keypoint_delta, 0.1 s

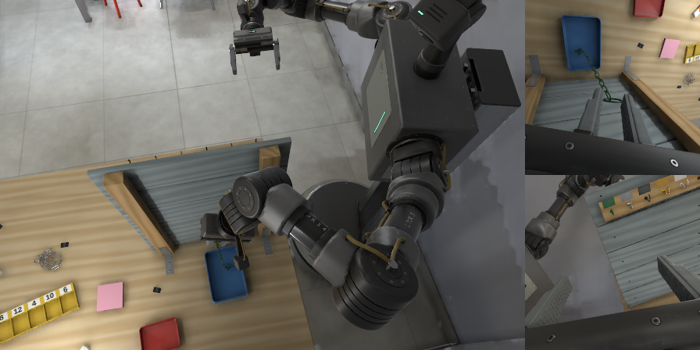R -3 748 735, 8 7 -99, -99 10 -8, 110. L -93 836 261, -33 94 0, -94 -33 -6, 24. Camera 1956, 2 88 47, 100 -2 0

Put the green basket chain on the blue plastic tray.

R500500500 L500547500504502500495499500
